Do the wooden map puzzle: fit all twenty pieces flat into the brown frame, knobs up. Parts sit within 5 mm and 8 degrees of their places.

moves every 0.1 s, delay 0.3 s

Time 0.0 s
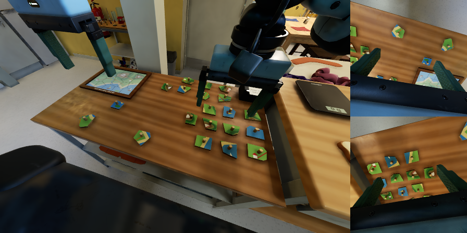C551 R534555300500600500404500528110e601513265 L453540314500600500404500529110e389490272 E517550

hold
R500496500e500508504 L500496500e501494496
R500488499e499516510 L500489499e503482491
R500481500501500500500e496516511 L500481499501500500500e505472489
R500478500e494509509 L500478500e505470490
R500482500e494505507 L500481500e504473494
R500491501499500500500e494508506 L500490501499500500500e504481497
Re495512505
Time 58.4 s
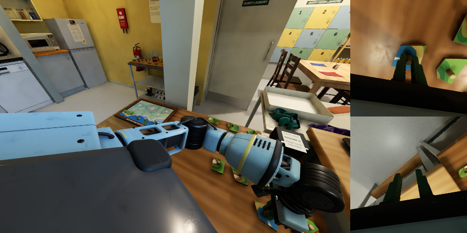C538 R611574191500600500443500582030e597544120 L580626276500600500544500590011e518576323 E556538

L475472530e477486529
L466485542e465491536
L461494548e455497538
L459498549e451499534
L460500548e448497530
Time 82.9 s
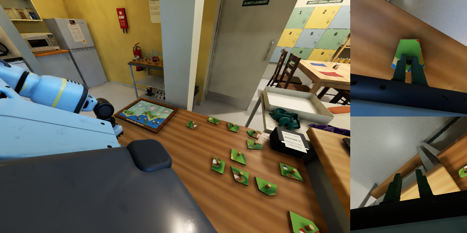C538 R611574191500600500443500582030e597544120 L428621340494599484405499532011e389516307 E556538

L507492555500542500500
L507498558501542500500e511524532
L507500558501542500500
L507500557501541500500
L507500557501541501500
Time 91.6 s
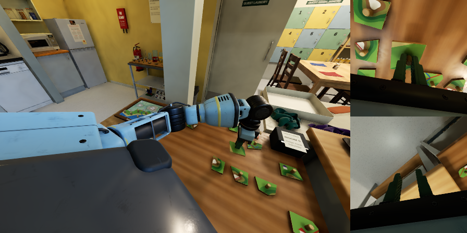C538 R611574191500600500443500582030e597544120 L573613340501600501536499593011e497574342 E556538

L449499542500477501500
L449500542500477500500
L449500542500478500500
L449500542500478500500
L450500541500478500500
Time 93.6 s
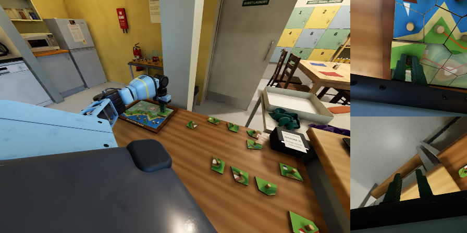C538 R611574191500600500443500582030e597544120 L482622414500600500415500553011e437566352 E556538

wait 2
L501501501
L501502502
L501504502
L500505501
L500505499
L500505497
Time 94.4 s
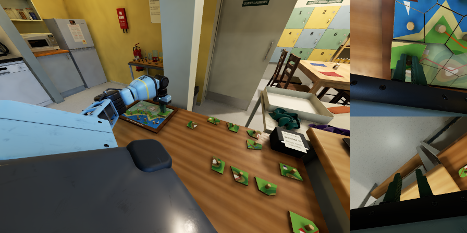C538 R611574191500600500443500582030e597544120 L483623415500600500415500553011e438567352 E556538

L500505498
L500505500
L500504500
hold
hold
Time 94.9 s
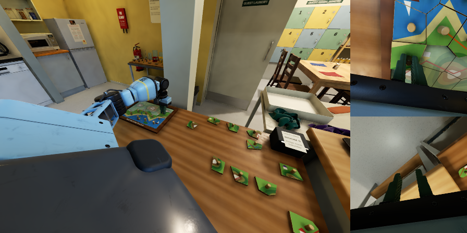C538 R611574191500600500443500582030e597544120 L483626414500600500415500553011e438568352 E556538

L500500500500500500510
L500499500500500500519
hold
hold
hold
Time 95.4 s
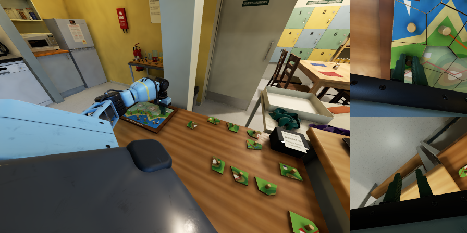C538 R611574191500600500443500582030e597544120 L483626414500600500415500553028e438568352 E556538

L499499500
L499492500
L502484497
L514481485e494492500
L527483470e493492500
L536489458
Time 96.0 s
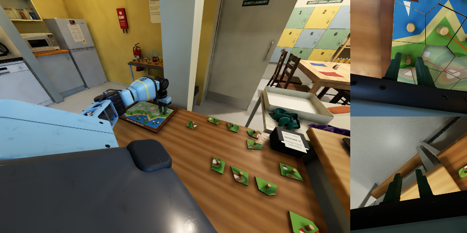C538 R611574191500600500443500582030e597544120 L483622414500600500415500553030e437567352 E556538

L541496451
L543501449
L544501449
L544501449
L544500449
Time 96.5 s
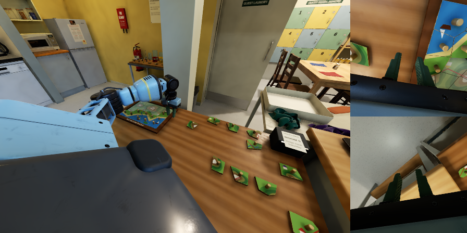C538 R612574191500600500443500582030e597544120 L502618392500600501415500553030e436566351 E556538

L544500449499500501500e531514501
L544500450e535514500
L544501449e538515498
L543501449
L543500450e543507496
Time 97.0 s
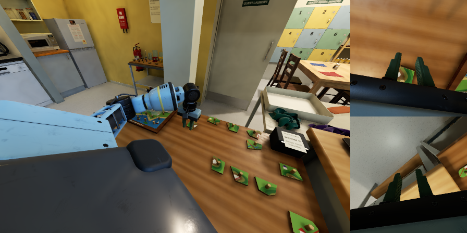C538 R612574191500600500443500582030e597544120 L526618364500600500415499553030e451574352 E556538

L543500450e545501495
L543500450e547496493
L543500449e549497489
L543500450e550494486
L542501451e549496482
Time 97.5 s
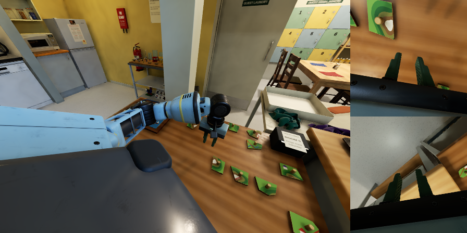C538 R611574191500600500443500582030e597544120 L549618337500600500415500553030e475577349 E556538

L537501457e543499479
L530504465
L521505477
L511508486
L504505494
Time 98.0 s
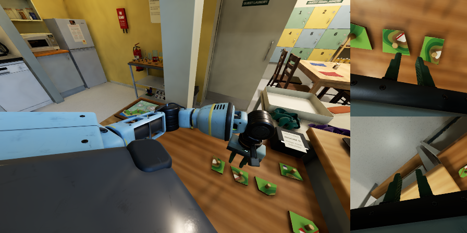C538 R612574191500600500443500582030e597544120 L570618313500600500415500553030e499576340 E556538

L501502499
hold
hold
L498506500
L497513500
L498517500
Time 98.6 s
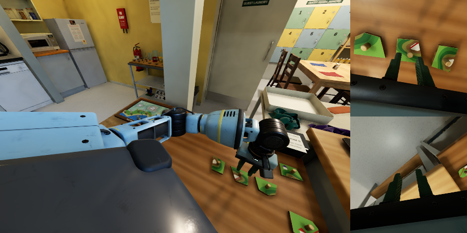C538 R612574191500600500443500582030e597544120 L573621309500600500415500553030e502577337 E556538

L499516500500500500470
L500511500
L500505500
hold
hold
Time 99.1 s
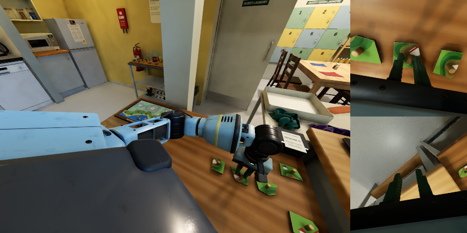C538 R612574191500600500443500582030e597544120 L573627309500600500415500553012e501581337 E556538

L500494500
L498484501
L491470505501498500500e495484511
L479464511501496500500e486474520
L464471518500495500500e469478526
L451484525499494501500e453490526
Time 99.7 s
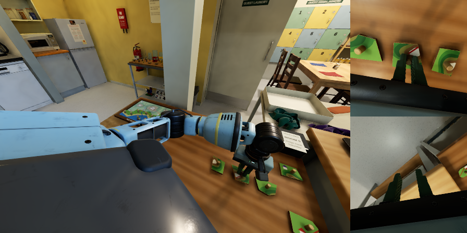C538 R611574191500600500443500582030e596544120 L571621310500600500415500552011e500577339 E556538

L444495529499494501500e444496524
L443499529500494501500
L442500529500494501500
L443500529500494501500
L443501529500494500500
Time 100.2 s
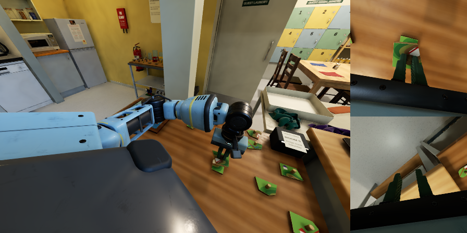C538 R611574191500600500443500582030e597544120 L546612322500600500410500543011e475571351 E556538

L443500529499494500500
L444499529499494500500
L444500528500494500500
L443500529500494501500
L444500529500495501500
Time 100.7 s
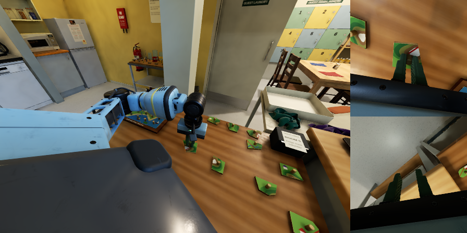C538 R611574191500600500443500582030e597544120 L515612338500600500406500533011e439563353 E556538

L444499529500495500500
L443499529501494500500
L443500529501494500500
L443500529500494500500e467469469
L443500529500494500500e473476471
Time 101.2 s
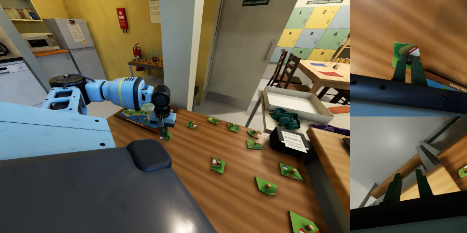C538 R611574191500600500443500582030e597544120 L484612354500600500403500523011e409544340 E556538

L444499529500494500500e479481474
L444499529500494500500e483484477
L443500529500494501500e487488481
L443500529501494501500e490492485
L444500529500494500500
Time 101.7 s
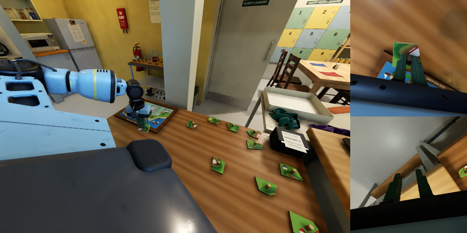C538 R611574191500600500443500582030e597544120 L453612369500600499401500512011e395531325 E556538

L444499529500494500500
L443500528500494500500
L444500528501494500500
L447500527501495501500
L454500524500496501500
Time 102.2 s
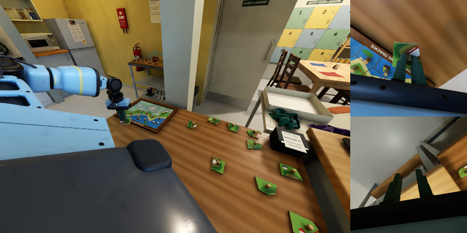C538 R612574191500600500443500582030e597544120 L422613385500600499400500500011e392529320 E556538

L462500520500496500500
L473500514501497500500
L482500509501498501500
L492500505
hold
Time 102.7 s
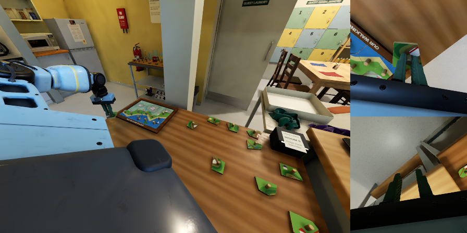C538 R612574191500600500443500582030e597544120 L399613396500600500400500492011e393533323 E556538

L500500500
hold
hold
B498502493
B494505482
B490510468
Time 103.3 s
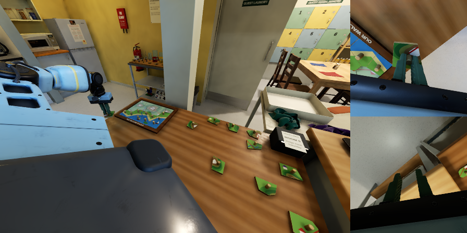C538 R612574191500600500443500582030e597544120 L397613398499600500400499492011e394534324 E556538

B487514456
B484518446
B481520438
B479522431
B478524426
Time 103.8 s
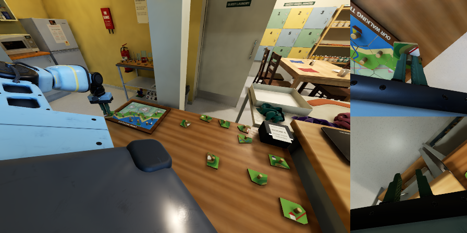C538 R612574191500600500443500582030e597544120 L397613398499600500400499492011e393534324 E556538

L499500500 B478525423
B478525424
B479524428
B480522433
B482519440
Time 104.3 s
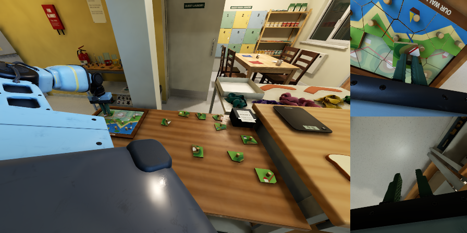C538 R612574191500600500443500582030e597544120 L397613398499600500400499492011e394534324 E556538

B485516449
B488512460
B491508472
B495505485
hold
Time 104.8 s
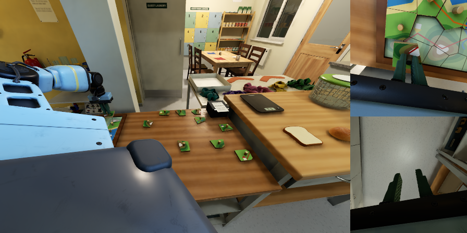C538 R612574191500600500443500582030e597544120 L397613398499600500400499492011e394534324 E556538

hold
hold
hold
hold
hold
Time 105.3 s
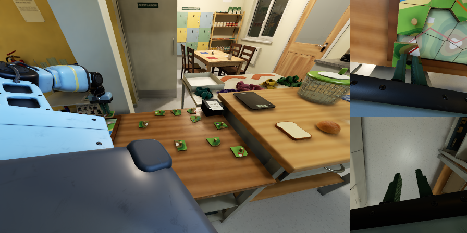C538 R612574191500600500443500582030e597544120 L397613398499600500400499492011e393534324 E556538

hold
L501502500
L502506500500500499500
L502514500
L501520500
L501518500
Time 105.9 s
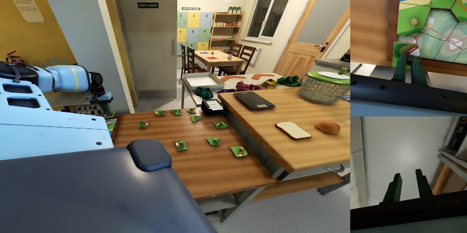C538 R612574191500600500443500582030e597544120 L397613398500600500400500492011e394534324 E556538

L501512500
L500505500
hold
hold
L499501500
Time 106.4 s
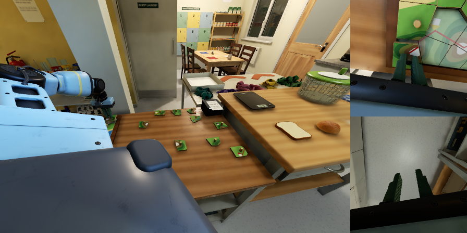C538 R612574191500600500443500582030e597544120 L398621398500600500400500492011e395537326 E556538

L498502499
L498504498
L499505499
L500505500
L500505500
L500506500
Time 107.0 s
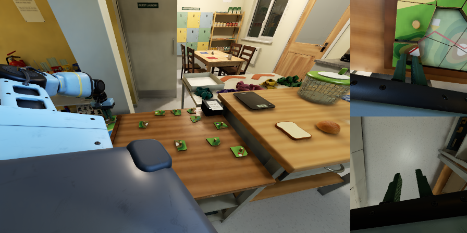C538 R612574191500600500443500582030e597544120 L397623397500600500400500492011e395537326 E556538

L501506500
L501505500
L501504500
L500503500
hold
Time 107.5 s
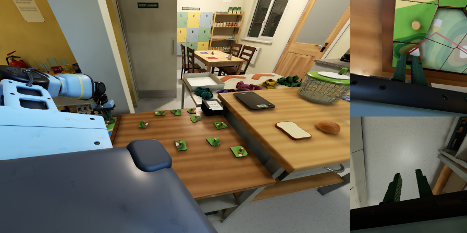C538 R612574191500600500443500582030e597544120 L397626397500600500400500492011e395538327 E556538

hold
L500502500500500500510
L500501500500500500519
hold
L500498499
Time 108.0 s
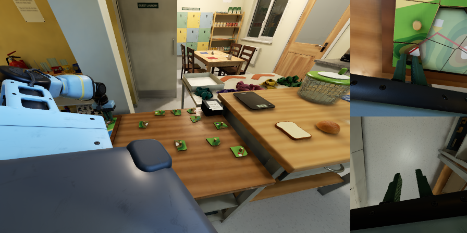C538 R612574191500600500443500582030e597544120 L397626397500600500400500492014e395538327 E556538

L500491499
L503484499500502500500
L519482495499510500500
L537484489499519501500
L551490484499528501500
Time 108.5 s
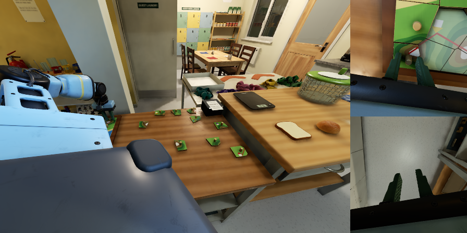C538 R612574191500600500443500582030e597544120 L397624397500600500400500492030e395537326 E556538

L559496482498535500500
L562499481498537500500
L562500481499537501500e506506509
L562500481499538501500e509510513
L563500482498538501500e513513517
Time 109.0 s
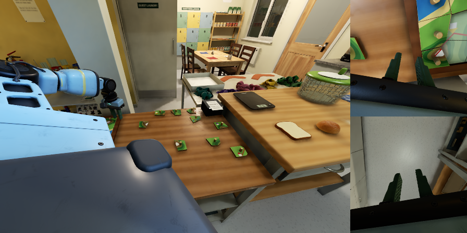C538 R612574191500600500443500582030e597544120 L421618390499600498408500539030e395533325 E556538

L562501481498537501500
L563501481499537501500
L562500481499537501500
L562500482499537501500
L562501482500537501500
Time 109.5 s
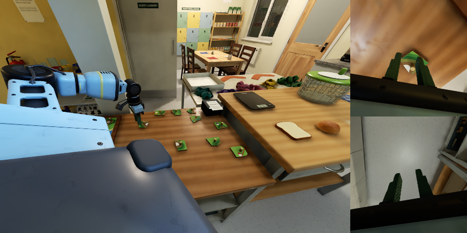C538 R612574191500600500443500582030e597544120 L455618380495600498455499589030e402540335 E556538

L562501481500538501500
L560500482500540502500
L559500483500542502500
L559500483501543501500e549522516
L558500483501543501500e548518512
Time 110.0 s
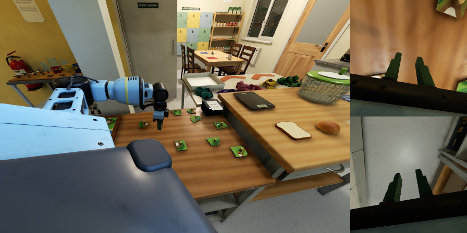C538 R612574191500600500443500582030e597544120 L489618370493600502525500597030e422554348 E556538

L558500483501544501500e550515509
L558500482501544501500
L558500483502544500500
L558500483502544500500
L558500483501543500500
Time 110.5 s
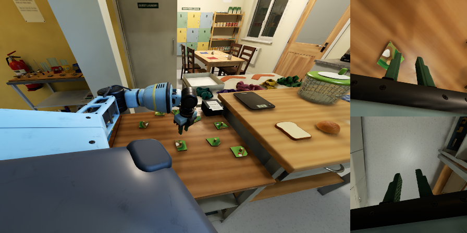C538 R612574191500600500443500582030e597544120 L521618360495599509588500548030e449565354 E556538

L558500482501543499500
L558500482502544499500e546499492
L558500483502544499500
L558500483501544498500
L556500483501543498500
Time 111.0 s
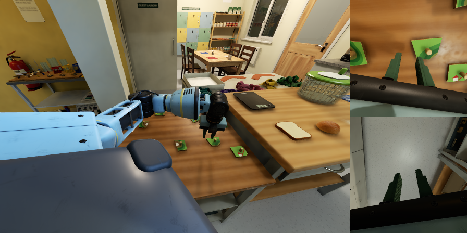C538 R612574191500600500443500582030e597544120 L552618351504599513595500468030e476568352 E556538

L549501485501537498500
L541503487500531498500
L528506492500523498500
L516507496500514499500
L506506498500507499500
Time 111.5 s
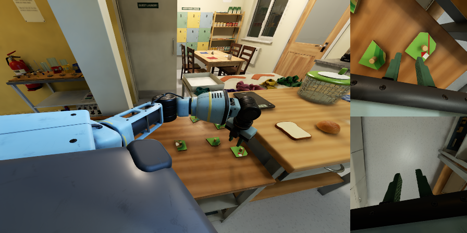C538 R612574191500600500443500582030e597544120 L582618342514599508547500412030e498567343 E556538

hold
hold
hold
L499506500
L499512500
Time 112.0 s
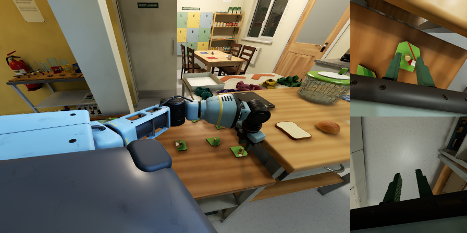C538 R612574191500600500443500582030e597544120 L588621340517598505529500404030e501568341 E556538

L499516500501500501500
L500516500501500500470
L500511500500500500500
L499505500
hold
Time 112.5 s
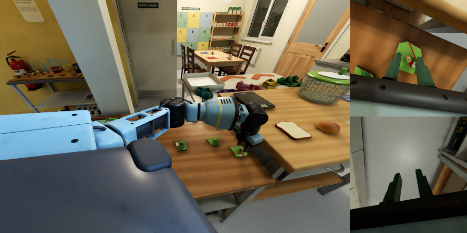C538 R612574191500600500443500582030e597544120 L588626340517598506529500404030e501570341 E556538

L500501500
hold
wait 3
L500491500500499500500
L498480501500495500500e498488505
L488468503500483500500
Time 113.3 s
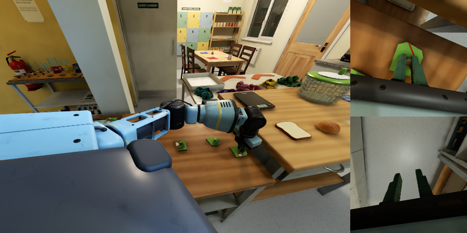C538 R612574191500600500443500582030e597544120 L587628340517598505529500404012e501571341 E556538

L474464506500470500500
L457473511500461500500
L444487514500456501500
L438496515499454501500
L437499514499454501500
